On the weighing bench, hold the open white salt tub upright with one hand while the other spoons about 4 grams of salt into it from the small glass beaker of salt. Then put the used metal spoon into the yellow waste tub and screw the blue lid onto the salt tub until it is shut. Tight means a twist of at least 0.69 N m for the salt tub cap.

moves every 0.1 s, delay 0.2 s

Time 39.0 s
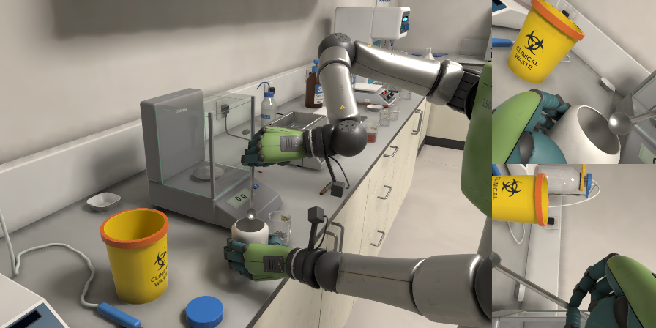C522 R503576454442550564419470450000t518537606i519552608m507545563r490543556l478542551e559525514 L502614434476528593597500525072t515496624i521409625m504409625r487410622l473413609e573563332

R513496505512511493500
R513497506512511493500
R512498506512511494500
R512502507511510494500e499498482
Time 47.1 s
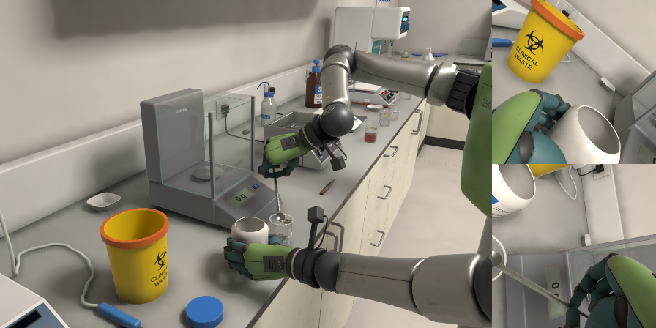C522 R517595477480583552403492477000t518537606i519552608m507545563r490543556l478542551e568534541 L502614434476528593597500525072t515496624i521409625m504409625r488410622l473413609e573563332

R501493485519500502500
R502497484519499502500
R502501484518499503500e488496458
R502505485518500503500e490499457
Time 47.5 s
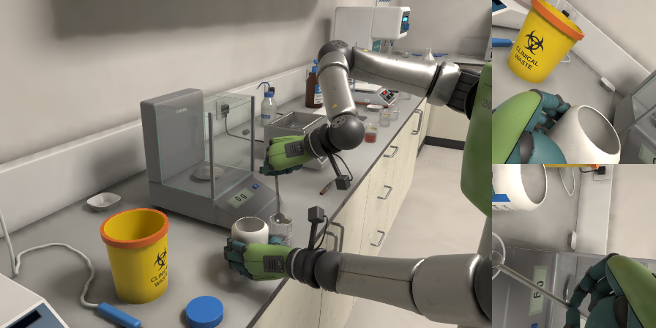C522 R518591471478564573403495475000t518537606i519552608m507545563r490543556l478542551e561530524 L502614434476528593597500525072t515496624i521409625m504409625r488410622l473414609e573563332

R502508484518500502500
R502510485516500502500
R502512487514500502500
R501513492509500501500
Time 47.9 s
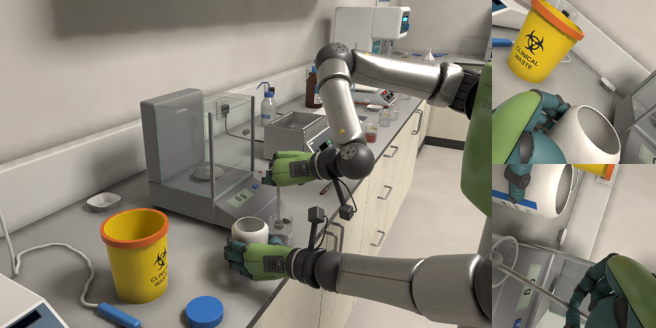C522 R519592465475541588404499473000t518537606i519552608m507545563r490543556l478542551e556530506 L502614434476528593597500525072t515496624i521409625m504409625r488410622l473413609e573563332

R501513496
R500512500498499500500
R500510502493499499500
R500508504489500498500
